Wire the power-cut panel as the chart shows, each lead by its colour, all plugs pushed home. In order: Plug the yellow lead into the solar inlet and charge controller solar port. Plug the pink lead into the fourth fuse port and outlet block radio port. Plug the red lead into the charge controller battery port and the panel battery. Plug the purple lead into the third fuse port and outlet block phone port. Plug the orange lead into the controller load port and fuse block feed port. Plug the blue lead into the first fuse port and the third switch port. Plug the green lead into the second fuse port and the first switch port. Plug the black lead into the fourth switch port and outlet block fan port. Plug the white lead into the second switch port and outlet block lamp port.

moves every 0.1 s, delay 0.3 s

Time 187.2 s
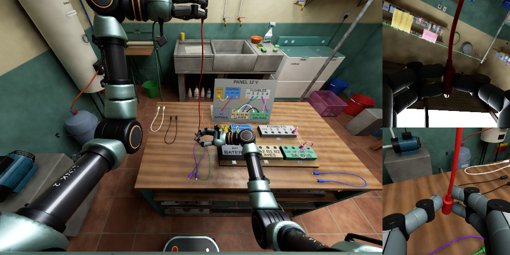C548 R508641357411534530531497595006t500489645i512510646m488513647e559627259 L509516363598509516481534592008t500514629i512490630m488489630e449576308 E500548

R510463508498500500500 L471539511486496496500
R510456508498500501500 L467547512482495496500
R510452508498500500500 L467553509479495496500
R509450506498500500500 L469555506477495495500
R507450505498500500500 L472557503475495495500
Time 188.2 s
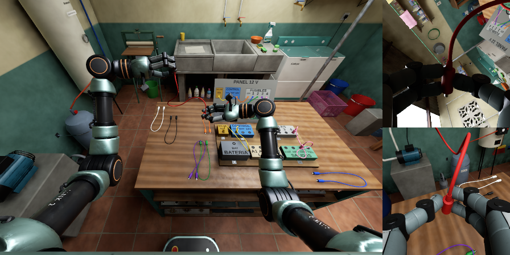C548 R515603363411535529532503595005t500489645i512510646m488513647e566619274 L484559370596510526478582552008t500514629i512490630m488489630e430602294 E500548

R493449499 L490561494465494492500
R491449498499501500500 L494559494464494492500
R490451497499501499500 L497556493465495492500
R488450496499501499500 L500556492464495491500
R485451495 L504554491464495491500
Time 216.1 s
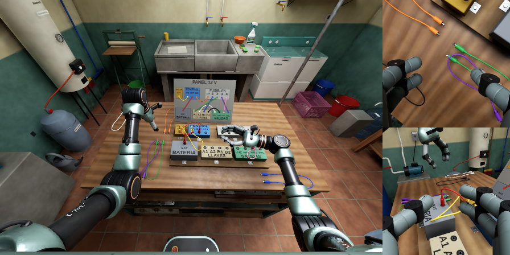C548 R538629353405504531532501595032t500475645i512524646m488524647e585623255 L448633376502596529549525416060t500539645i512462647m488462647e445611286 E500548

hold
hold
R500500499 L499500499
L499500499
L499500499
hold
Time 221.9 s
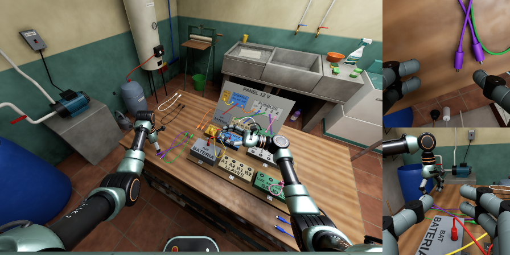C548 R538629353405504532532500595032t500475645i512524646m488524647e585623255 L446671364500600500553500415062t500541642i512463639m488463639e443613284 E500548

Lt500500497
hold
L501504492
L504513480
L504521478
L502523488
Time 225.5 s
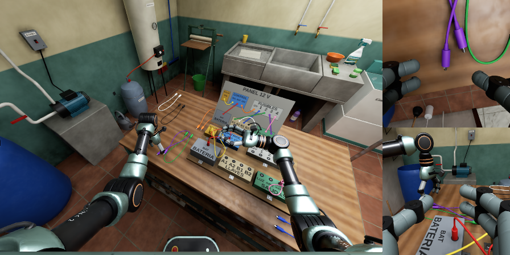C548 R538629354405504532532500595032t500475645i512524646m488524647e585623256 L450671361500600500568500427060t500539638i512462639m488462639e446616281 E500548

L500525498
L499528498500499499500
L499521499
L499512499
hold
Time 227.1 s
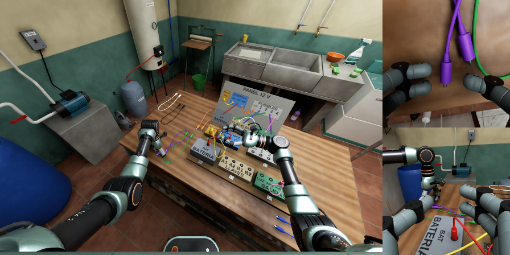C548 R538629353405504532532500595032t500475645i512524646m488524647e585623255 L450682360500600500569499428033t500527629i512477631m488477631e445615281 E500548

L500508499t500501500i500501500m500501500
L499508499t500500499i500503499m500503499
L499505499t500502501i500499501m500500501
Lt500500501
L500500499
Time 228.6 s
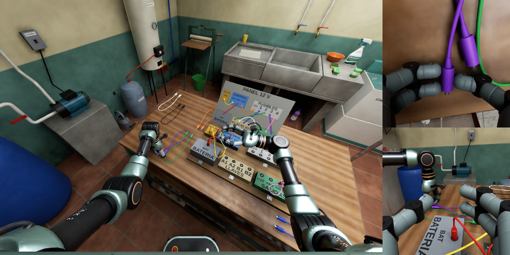C548 R538629353405504532532500595032t500475645i512524646m488524647e585623255 L450686361500600500569499428011t500516630i512488631m488488631e445615282 E500548

Lt500488492i500510494m500510494
Lt500487493i500511495m500511495
hold
Lt500488494
Lm500511494
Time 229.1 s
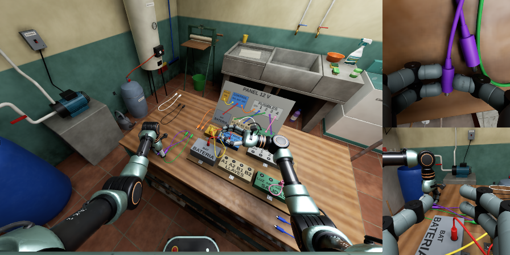C548 R538629353405504532532500595032t500475645i512524646m488524647e585623255 L450686360500600499569499428008t500514628i512488630m488489630e445615282 E500548

L499498499
L500487503501501500500
L500473509502503499500
R500498498 L502457514504508496500
R500497498 L503445517506514493500
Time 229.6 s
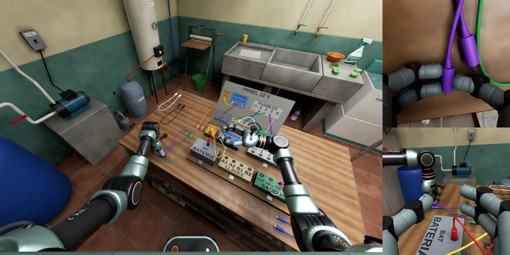C548 R538629353405504532532500595032t500475645i512524646m488524647e585623255 L450685361500600500569499428008t500514628i512489630m488489630e445615282 E500548

L504442517509522491500
R499497498 L505447514511529489500
L505453512512533489500
R499497498 L505460509513533490500
L505466506515532490500
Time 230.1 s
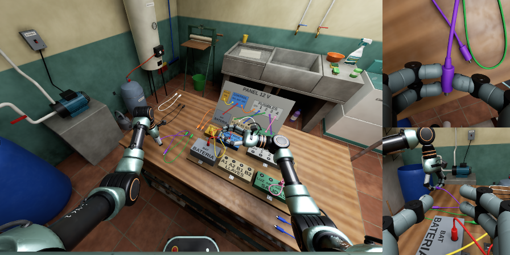C548 R538628353405504532532500595032t500475645i512524646m488524647e586623255 L452658370515598511543503410008t500514628i512489630m488489630e441613284 E500548

R500498499 L506467504516532491500
R500497498 L505469502517531492500
L505469502519530493500
R500498498 L505469501521531493500
R500498498 L504470499521530493500
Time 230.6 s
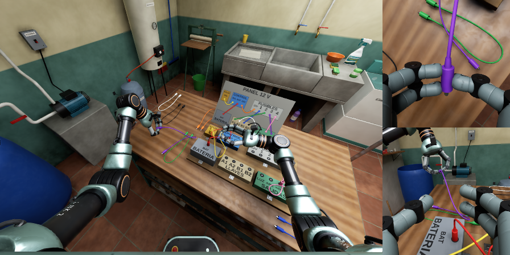C548 R538628353405504532532500595032t500475645i512524646m488524647e586623255 L456641374538590520493524403008t500514628i512489630m488489630e435612286 E500548

R500497498 L504470498522529494500
L503469497524528494500t500489494i500511494
R500497499 L503469496525527494500
L502469495526525494500
R499497498 L501469494527523494500
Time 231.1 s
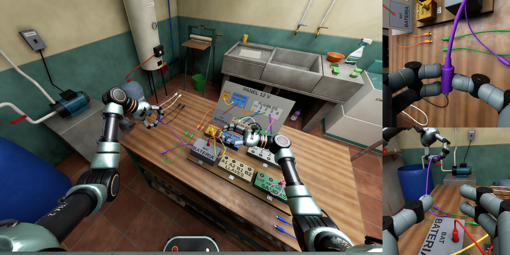C548 R539627353405504532532500595032t500475645i512524646m488524647e587623254 L459623374563574525449563441008t500514628i512489630m488489630e425610285 E500548

R499497498 L500469493527523494500
R500497498 L500467492529522494500
L499466491530521494500
R500498498 L498466489531520494500
R500498498 L497465489532517494500
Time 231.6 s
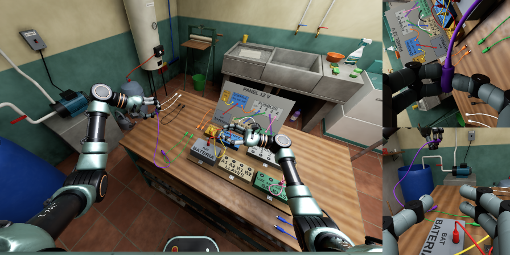C548 R539626352405504532532500595032t500475645i512524646m488524647e587623254 L460606371581553526444583504008t500514629i512489630m488489630e417609284 E500548

R500497498 L495465488532515493500
L494464487532515493500
L492463487534514492500
R500498499 L491463487534511492500
R500497499 L492470488528508493500
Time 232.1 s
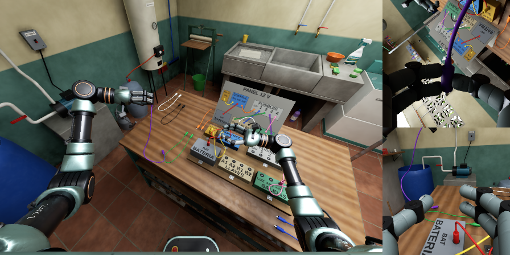C548 R539625352405504532532500595032t500475645i512524646m488524647e587623254 L459587366593529522464567565008t500514629i512489630m488489630e408607282 E500548

R500497498 L495477490520506494500
L498479494511504496500
L499475498
L500474499i500511493
L501476499
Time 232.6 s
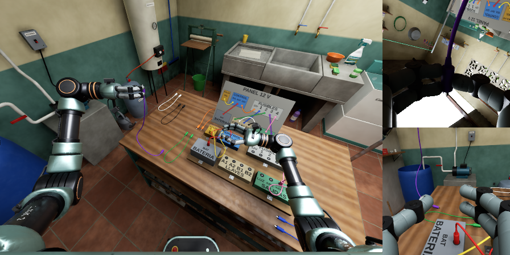C548 R539625352405504532532500595032t500475645i512524646m488524647e588623254 L455573361598509517481536591008t500514629i512489630m488489630e403605281 E500548

L501477498
L500478498
L500478498
L500479499
L500478499
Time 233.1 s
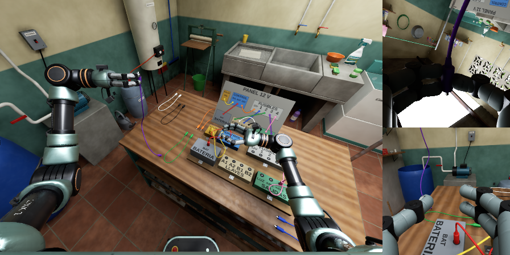C548 R539625352405504532532500595032t500475645i512524646m488524647e588623254 L455560361598508516482535592008t500514629i512489630m488489630e403600285 E500548

L501478499
L512475499
L527472500
R501499499 L535469500
L538468500
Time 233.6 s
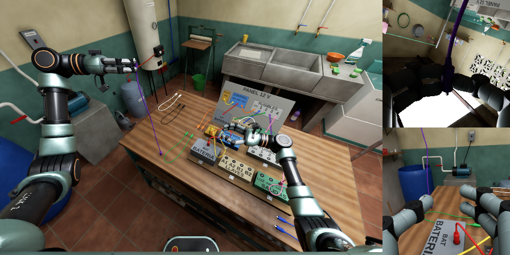C548 R539625352405504532532500595032t500475645i512524646m488524647e588623254 L457548361598508516482535592008t500514629i512489630m488489630e405594291 E500548

L537469500
L536469500
L535468500t500489495m500512493
L534469500
L535469501
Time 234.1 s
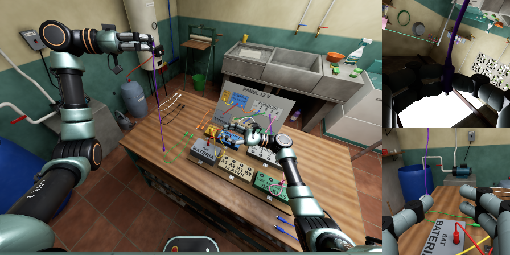C548 R539625352405504532532500595032t500475645i512524646m488524647e587623254 L476531362598508516482535592008t500514629i512489630m488489630e420587302 E500548

L536469501
L535470500
L535469500
L534468500
L533469500
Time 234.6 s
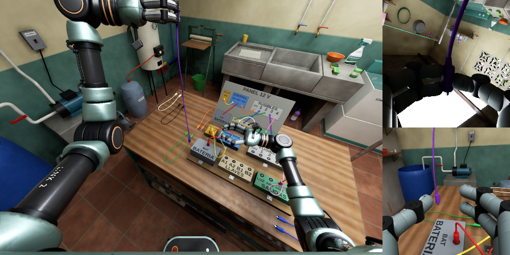C548 R539625352405504532532500595032t500475645i512524646m488524647e587623254 L495516363598509516482535592008t500514629i512489630m488490630e437576308 E500548

L522480499
L509491498
L499498499
hold
hold
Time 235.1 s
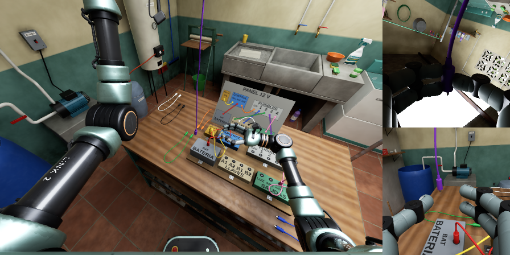C548 R539625352405503532532500595032t500475645i512524646m488524647e587623254 L509504364598509516482535592008t500514629i512489630m488490630e448565311 E500548

hold
hold
R500498498
hold
L498499498
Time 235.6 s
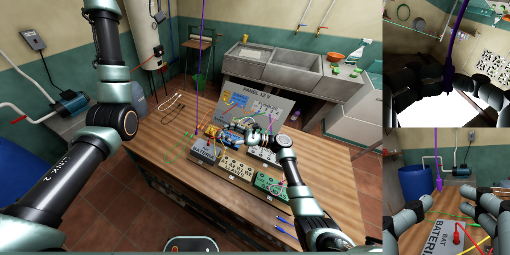C548 R539625352405504532532500595032t500475645i512524646m488524647e587623254 L509504364598509516482535592008t500514629i512489630m488490630e448565310 E500548

hold
hold
R484500499499499495500
R467502499497498490500
R451503504495499485500
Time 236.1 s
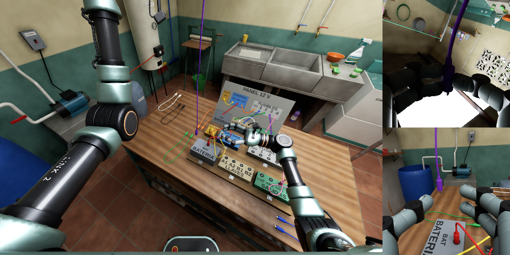C548 R539624352405504532532500595032t500475645i512524646m488524647e588623253 L509504364598508516482535592008t500514629i512489630m488490630e448565310 E500548

R445504508495501483500
R452503509497502487500
R468503507499501493500 L498499498
R484502503
hold
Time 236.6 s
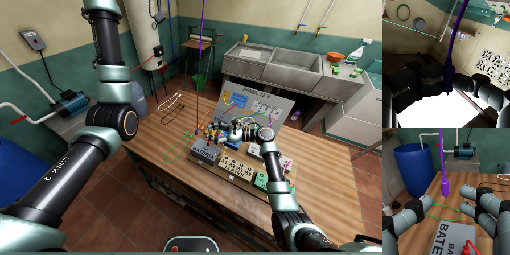C548 R518627354408525530531500595032t500475645i512524646m488524647e573626257 L509504364598509516482535592008t500514629i512489630m488490630e448565310 E500548

hold
hold
hold
hold
hold
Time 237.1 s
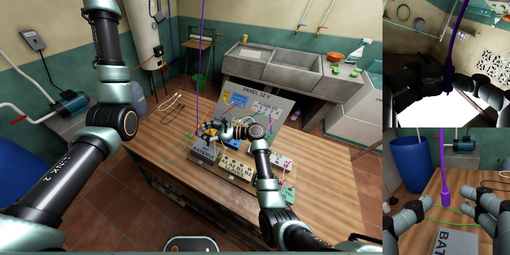C548 R512628356409529530531499595032t500475645i512524646m488524647e564627260 L509504363598509516482535592008t500514629i512489630m488490630e448565310 E500548

L500499498
hold
hold
hold
hold
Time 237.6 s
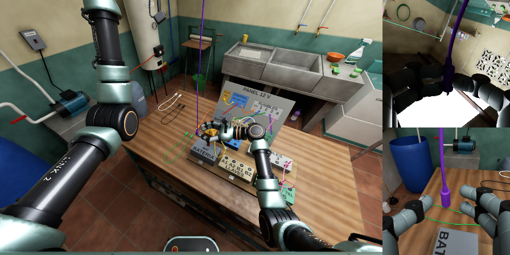C548 R512628356409529530531499595032t500475645i512524646m488524647e564627260 L509504363598508516482535592008t500514629i512489630m488490630e448565310 E500548

R490502502498500498500t500501500i500499500m500499500
R483504505498500496500t500505499i500496499m500496499
R485502504499500497500t500504500i500495500m500495500
Rt500504500
Rt500503501i500496501m500496501
Rt500503500i500496500m500495500
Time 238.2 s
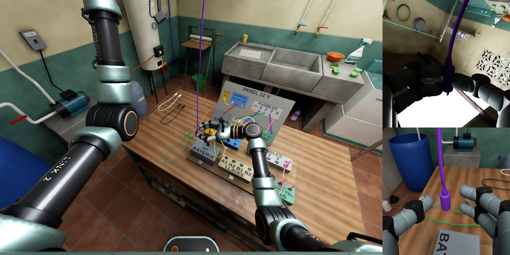C548 R509629357410532530531500595030t500476645i512523646m488523646e561626261 L509504363598509516482535592008t500514629i512489630m488490630e448565310 E500548

Rt500504500i500495500m500495500
Rt500505500i500495500m500494500
Ri500495500m500495500
Rt500504500i500495500m500495500
Rt500504500i500495500m500494500
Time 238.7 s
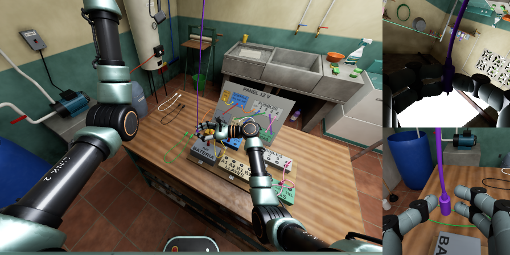C548 R508629358410533530531500595018t500482645i512517647m488516647e559626262 L509504363598509516482535592008t500514629i512489630m488490630e448565310 E500548

Rt500499500i500495500m500499500
Rt500499500i500498500
Rt500505498i500497499m500496498
Rt500510496i500496498m500493497
Rt500513495i500494497m500490496
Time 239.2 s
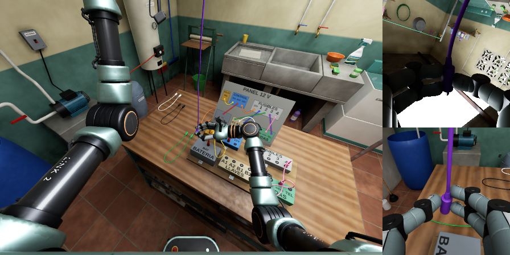C548 R508629358410533530532500595009t500486646i512511647m488512648e559626262 L509504363598508516482535592008t500514629i512489630m488490630e448565310 E500548

hold
Ri500493497
hold
hold
R504488502499500500500 L490511503496498499500
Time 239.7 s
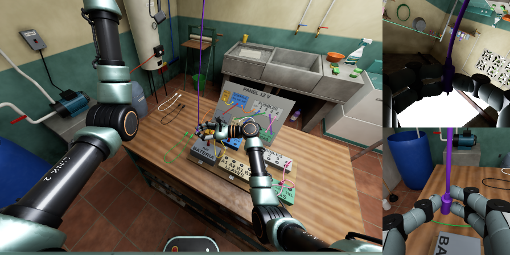C548 R508629358410533530532500595007t500487645i512510646m488511647e559626262 L509504363598508516482535592008t500514629i512489630m488490630e448565310 E500548

R508475505 L479524508491497498500
R510462507499500500500 L469539512486495496500
R510457508498500500500 L465546512482495495500
R510451508498500499500 L464552510479495495500
R509450506498500499500 L468554506478495495500
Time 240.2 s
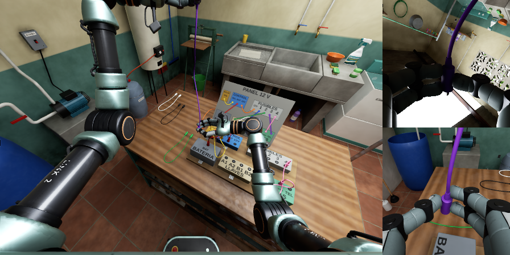C548 R510620360410533529532501595006t500487645i512510646m488511647e562624266 L501513367598508520479546586008t500514629i512489630m488490630e443573309 E500548

R508448505 L471557503475494495500
R506450504498500500500 L475557501474495495500
R504448503 L478560499472495495500
R501449503499500499500 L481560497470496494500
R498449502499501499500 L484562496467496493500
